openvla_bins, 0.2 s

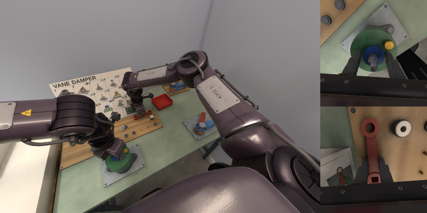R -132 58 713, 0 69 72, 45 65 -62, 20. L -181 197 438, 0 69 73, 95 23 -22, 51. Base. Camera 571, 0 -69 -73

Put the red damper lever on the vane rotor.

128 126 125 128 128 128 0 127 116 116 128 128 128 118 128 128 128
